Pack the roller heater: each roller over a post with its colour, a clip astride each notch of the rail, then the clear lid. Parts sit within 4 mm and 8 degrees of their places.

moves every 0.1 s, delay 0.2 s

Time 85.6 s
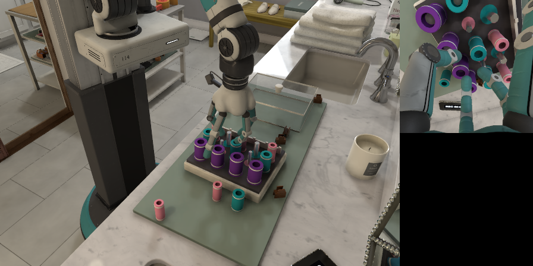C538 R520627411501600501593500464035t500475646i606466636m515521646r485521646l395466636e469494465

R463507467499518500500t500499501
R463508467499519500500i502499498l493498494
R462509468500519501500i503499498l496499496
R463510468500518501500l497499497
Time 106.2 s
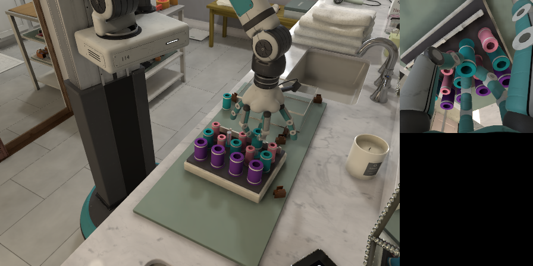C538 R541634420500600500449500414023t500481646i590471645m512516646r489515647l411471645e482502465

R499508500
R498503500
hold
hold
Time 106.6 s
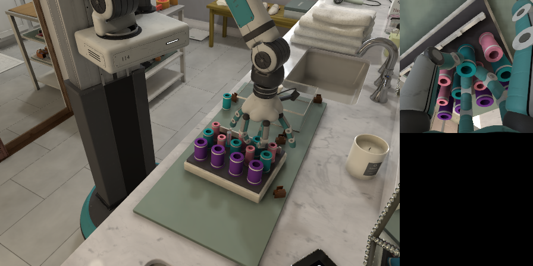C538 R541639420500600500449500414023t500481646i590471645m512516646r489515647l411471645e484504464

hold
Rt500508496m495495497r505494496
R499499500500499500500t500501500m500499500r500499500
R499499500500498500500t500499500m500501500r500501500
Rm500501500
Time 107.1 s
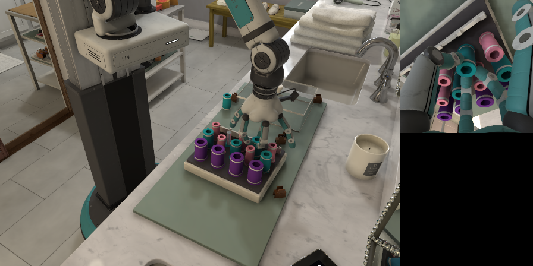C538 R541639420500600500450500414024t500480646i590471645m512516647r488516647l411471645e484504463

R498499501500499500500t500499499m500501499r500501499
R498499501500498500500m501501499r499501499
R499499500t500496500m503504500r497504500
R499495500500499499500t500496500
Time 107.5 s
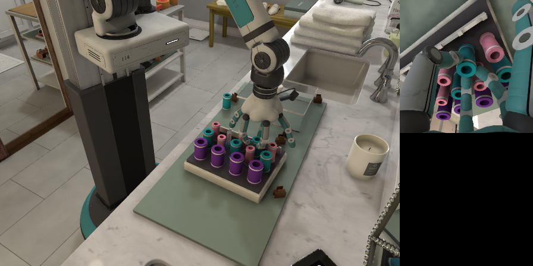C538 R541639420500600500451500413027t500478646i590471645m513517647r487517647l411471645e484504464

R498480503i505498497l495498497
R496466509500502500500i513496492l487496492
R493471527500507500500t500498501i516495490m501502500r499502500l487496492
R489485543500511500500l487496492
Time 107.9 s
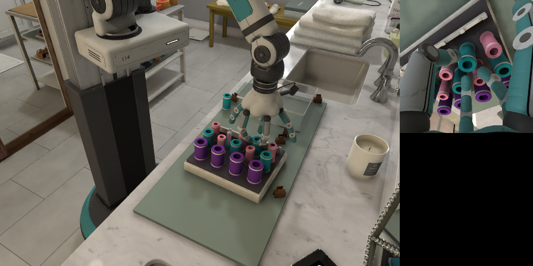C538 R541634421500600500452500412036t500474646i592470644m516521647r485521647l409470644e482502465

R488497551500513500500i511496492l489497492
R487503553500513500500t500499500i508497493l491497493
R487506553501513500500l493498494
R487506553501513500500i503499497
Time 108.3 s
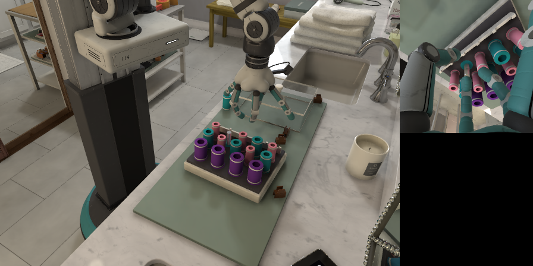C538 R537629440500600499438500421039t500473647i608465633m516522647r484522647l393466634e476493476

R486506553501514500500i502500498
R487506554501514500500l499499499
R487506554501514500500
R487506553500513500500i502499498
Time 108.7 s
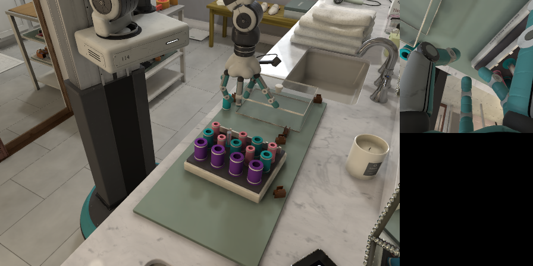C538 R531632467500600499421500438039t500472647i609465633m516523647r484522647l388464630e473488488

R487510551500513500500i505498496
R488515546501512500500
R492520531501508500500i504499496
R496522515501504500500
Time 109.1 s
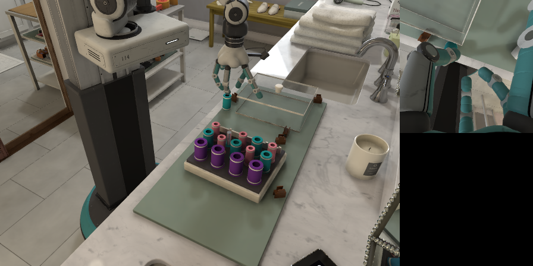C538 R526637489500600499411499455040t500472647i611464631m516523647r484522647l387463629e473487497

R498515505
hold
hold
hold
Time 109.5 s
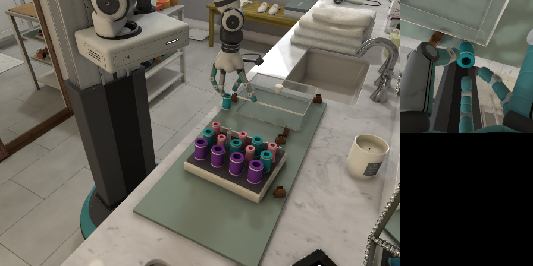C538 R526644494499600500409499458040t500472647i612464629m516523647r484522647l387463629e479490498

R499505500500502499500
R499512500500503499500
R499513500500503500500
R500510500500503500500t500502500m499498500r501498500
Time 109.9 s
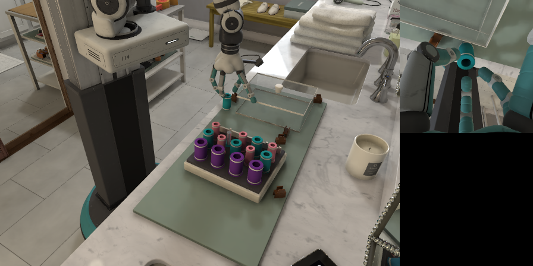C538 R526646494500600500408500460040t500472647i612464629m516523647r484522647l387463629e481492497

R499505500500501500500t500506500m497495500r503495500
R499501500500499500500t500509500m495493500r505492500
Rt500511500m493491500r507491500
R499499500500498500500t500506500m496495500r504495500
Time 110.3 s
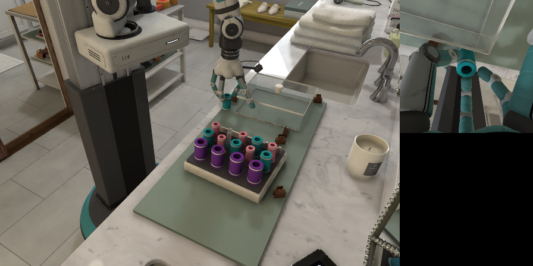C538 R526649494500600500408500462031t500477647i612464629m514519647r486519647l387463629e484493497

Rt500504498m498497498r502497498
R499500500500498500500t500510493i496501503m495493494r506493494l502501502
Rt500516490i494502505m492488491r509488491l506502505
R499498498500498499500t500517490i494502505m491487491r510488491l506502505
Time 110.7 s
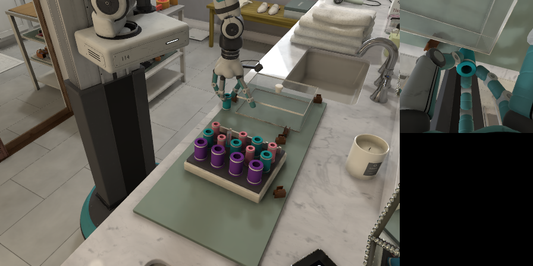C538 R526649494500600500408500460026t500479648i612464629m513517648r487517648l387463629e484493497

R498487489500496499500t500515491i494502505r509488492l506502505
R497477478500494500500i494502505l506502505
R497474466500491500500i494502504l506502505
R497476457500488500500i494502504m492488493l506502504
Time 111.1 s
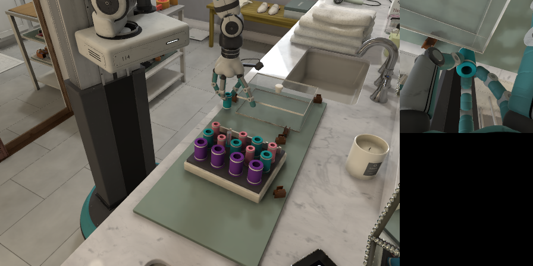C538 R526646490500600500411500455024t500481646i605466635m512517646r488516647l394465635e482492496

R497478453500487500500i493502504r509489493l506502504
R497479453500487500500i493502504l505502504
R497480453499487500500i493502504l506502504
R496480453499487501500
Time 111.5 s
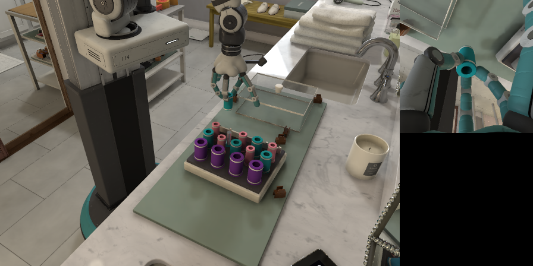C538 R525635471501600500420501440024t500481646i598468640m512517646r488516647l401468640e472488490

R497480452499487501500i495502503l500500499
R497481452499486500500i496501502l500500499
R497485452500486500500l501500500
R497490454500487500500l505502502
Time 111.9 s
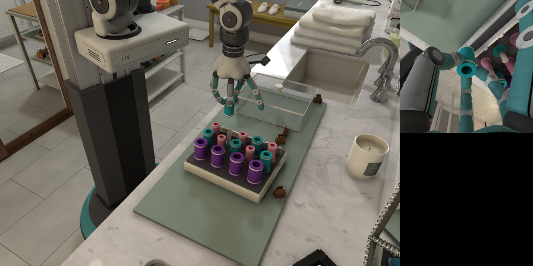C538 R523627450500600500434500425024t500481646i592470644m512517646r488516647l405469643e467486484

R497501465499491500500
R498510479499494500500l505502502
R499508491
R498503499
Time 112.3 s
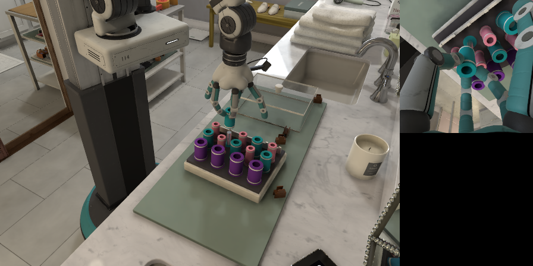C538 R522625433500600500447500415024t500481646i590471644m512517646r488516647l409471644e467488477

hold
hold
R498500500
R498502500
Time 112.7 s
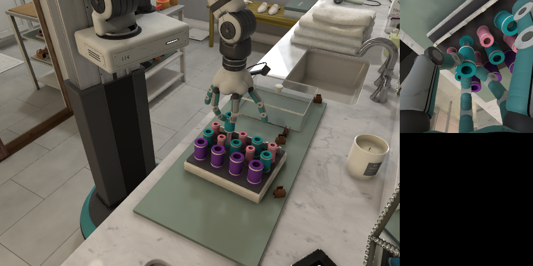C538 R522627432500600500449500414024t500481646i590471644m512517646r488516647l411471645e468489475

R498505501
R499507501
R499510500
R499514500
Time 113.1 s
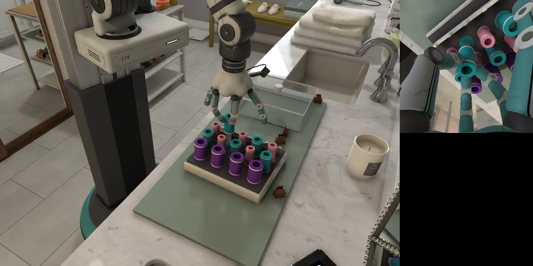C538 R522629432500600500449500414024t500481646i590471644m512517646r488516647l411471645e469490474

R498517500
R498519500
R499515500
R499508500
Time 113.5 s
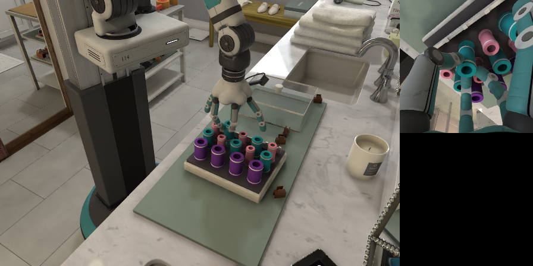C538 R522637432500600500449500414024t500481646i590471644m512517646r488516647l411471645e473493471

R499503500
hold
Rm493487493
hold
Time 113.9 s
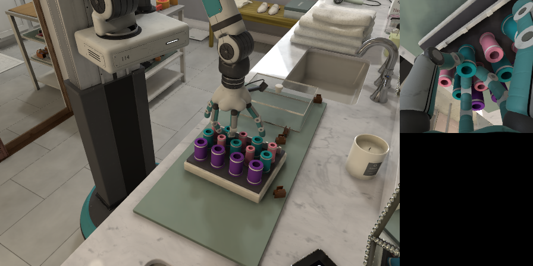C538 R522640432500600500449500414024t500481646i590471644m512517646r488516647l411471645e475495470

R498499500t500512494m494490495r507492495
R498499500500499500500t500504498m498497498r502497498
Rt500499500m499500500r499500500
R499499500500498500500m500501500r499500500
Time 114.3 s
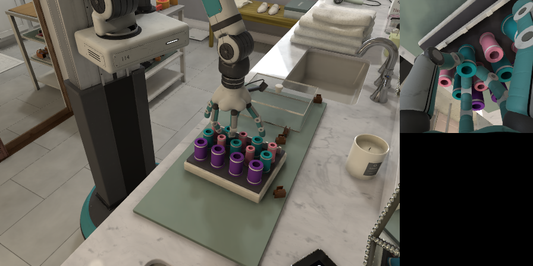C538 R522639432500600500449500414024t500480646i590471644m513517647r489516647l411471645e475495470

Rr499501500
R499499500500499500500t500500499m501501500
R499499500500498500500t500497499i503499499m502503499r498503499l497499499
Rt500495499m503504499r498504499
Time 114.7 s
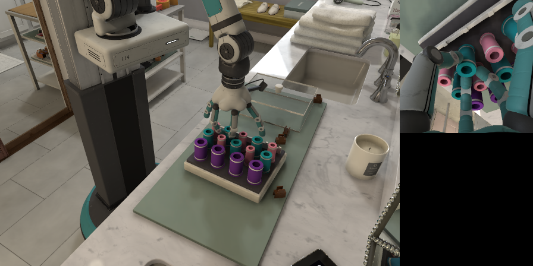C538 R522639432500600500451500413028t500478647i590471644m513518647r487517647l411471645e475495470

R499496501500498499500t500496500m502503500r498503500
R501481503500497499500i510497494m501501500l489496494
R505468506499495500500t500500501i520494486m499499501r501499501l479493485
R514470513499490501500t500503501m497496500r503496500
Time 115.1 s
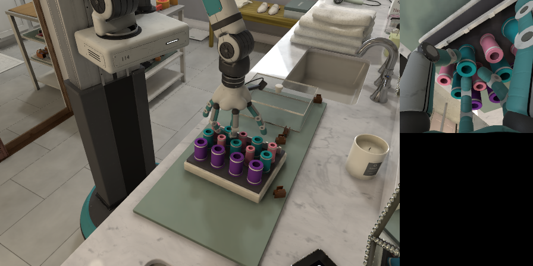C538 R523638432500600500454500411036t500474646i593470643m516521646r485520646l408470644e475494470

R522480520499485501500t500504500i512496490l488496490
R526490522499483501500t500505500m497496500r503496500
R527495522498482501500t500502499m499499499r501499499
R526498523498482501500t500506497i501500499m496495497r504495497l502501502
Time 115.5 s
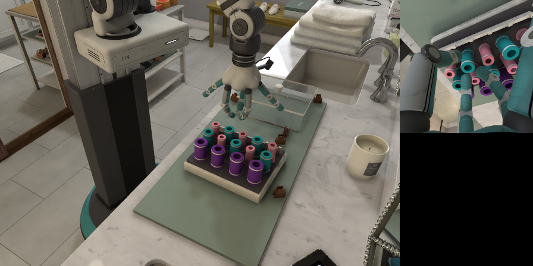C538 R532627440499600498473498404028t500478646i611464631m513518647r488517647l388464630e473490478

R525499523499482501500t500502500i503499497m499498500r501499500l499500500
R525500522499483501500t500504499i503499497m498497499r502497499l501500501
R525500522499483501500t500507497i500500499m496494497r504494497l505501504
R526499522499482501500t500499501i504499496m500501501r499501501l500500499
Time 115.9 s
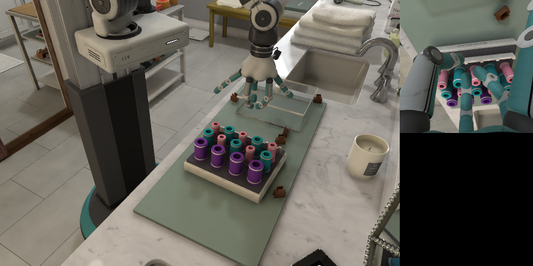C538 R543627448498600495497495400021t500481645i609465633m511515645r490514646l388464630e477492481

R526499522499482501500t500499500i504499496m500500501r500500501l499500499
R525500522499483501500t500495503m502504503r497504503l496499497
R525500522499483502500l498500499
R525499523499482502500i502499498l499500500
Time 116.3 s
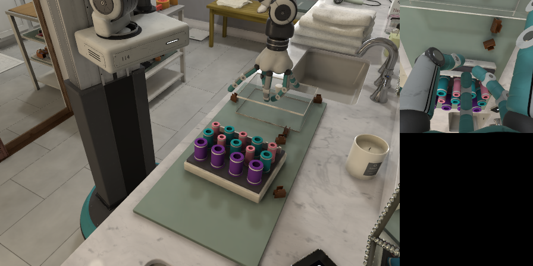C538 R555627458497600492524493403018t500482645i608465633m510514646r490513646l389464630e484495485

R526499523499482502500r499501500
R526500522499483502500
R526500522499483502500i505498495
R525499523499482502500
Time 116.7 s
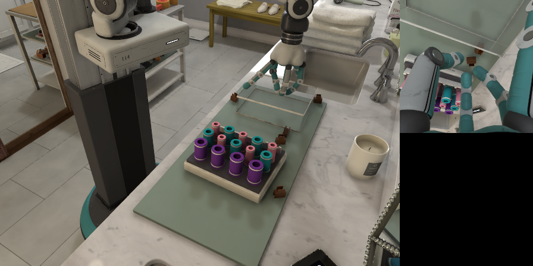C538 R569627469496599489553493415023t500480647i608465634m511516647r489515647l388464630e493501491

R525499523499482502500
R525499522499483502500i503499498l498499498
R526500522499483502500
R526500522499483503500i503499497
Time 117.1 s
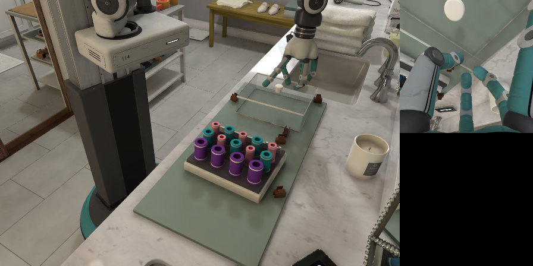C538 R579627478495599487572494431023t500480647i609464632m511516647r489515647l389464631e498505494

R525499522499483503500l500500499
R525499523500482503500
R525499522500482503500
R526500522499483503500
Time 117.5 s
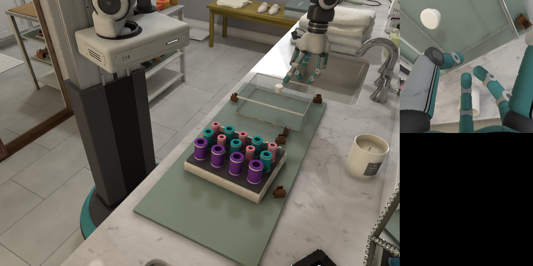C538 R593627489494598484589498455023t500480647i612463630m511516647r489515647l388464630e507515500

R526502523499483503500l500500501
R525508523499483503500
R524516521500483503500l500500501
R521528517500486503500
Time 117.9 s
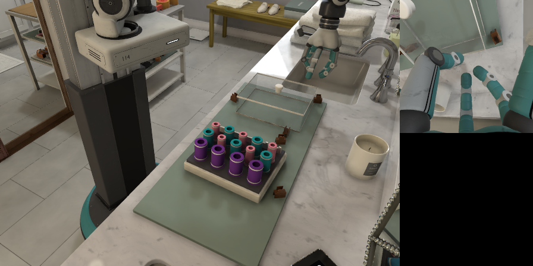C538 R605629499493598481598503480023t500480647i612463629m511516647r489515647l387463629e515528506

R516538514500489502500
R508536508500494501500l499500499
R502527503500498500500
R499513501500499499500
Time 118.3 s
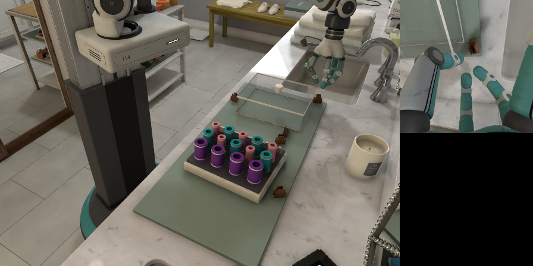C538 R612643505492598480600507497023t500480647i612463629m511516647r489515647l388464630e521544509

R498503500l498499498
hold
hold
R499506500500499500500l500500499
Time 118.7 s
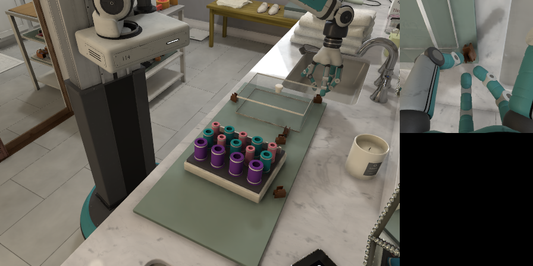C538 R613648505493598479600507498023t500480647i612463629m511516647r489515647l388464630e522550509

R498514500500497500500
R498517501500496501500
R498513501500497500500t500502500m499498500r501499500
R498507500t500505500m497495500r503496500
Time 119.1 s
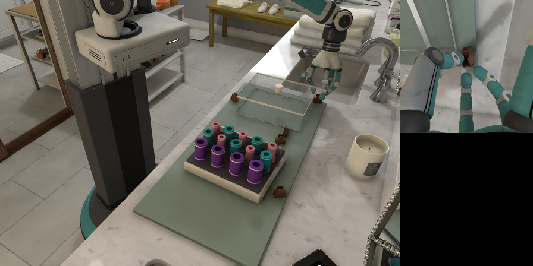C538 R613652505493598479600507501023t500480647i612463629m511516647r489515647l388464629e522552509

R498501500t500505500
R499499500500501500500t500505500r503496500
R498499500500502500500t500502498i499500501m499498498r501499498l500500501
R498499500t500502498i495502504r501498498l502501502
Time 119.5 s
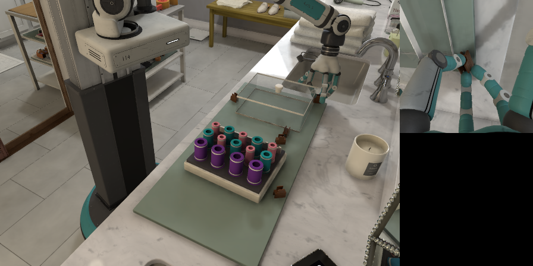C538 R613655505493598479600508502015t500484647i612463629m508512647r490513647l388464629e523555509

R498499500500502500500i494502505l503501503
R498499500500502499500i494502505r501499499l506502505
Rt500502499i495502504l505501504
R498499500500501500500i495502504m499499500l505501504
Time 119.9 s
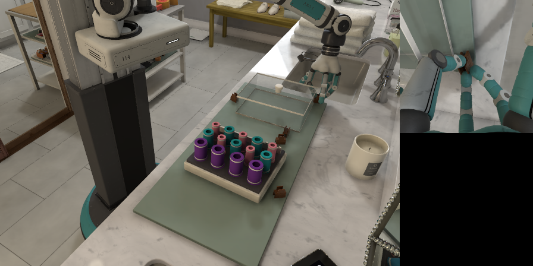C538 R613655505493598479600507499013t500485646i607465634m508511645r491512646l390464631e523555509

R498496500500502500500l504501504
R498481500i497501502l504502503
R497463499r501499500l504502503
R495451497l501501501
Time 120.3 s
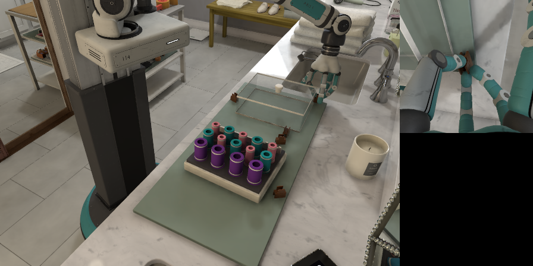C538 R613654505492598479600507497013t500485646i603467637m508511646r491512646l394465635e523555509

R491448494l501500501
R487449489500501500500r501498499
R481453483500502500500l501500500
R473463475500503500500
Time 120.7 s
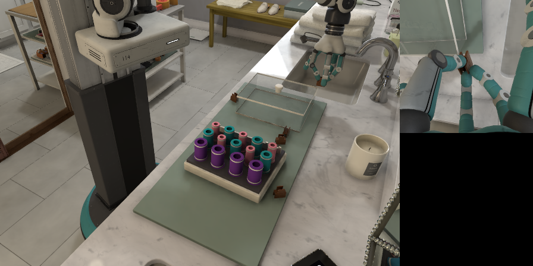C538 R611634503493598479600506497013t500485646i601467638m508511646r491512646l397467637e519540508

R467474470500503500500
R463488466500503501500l501500500
R461498464500504501500m499499499l501500501
R461504464499504500500
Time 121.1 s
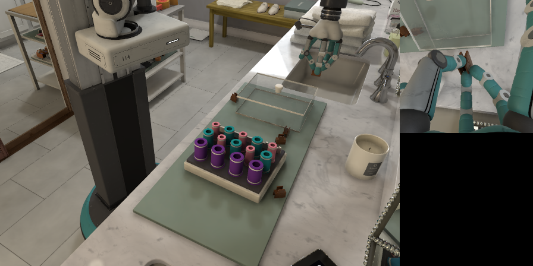C538 R596620490492598480600506493013t500485646i601467638m508511646r491512646l398467637e508516502

R461506464499503500500
R460506464500503501500
R460506464500504501500
R461507464500504500500
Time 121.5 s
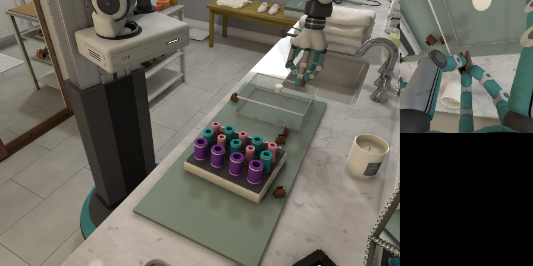C538 R579622474491598480599507487012t500485646i601467638m508510645r491512646l399467638e499506495

R461507464500504500500
R461506464499503500500
R461506464499503500500
R461507465500504501500
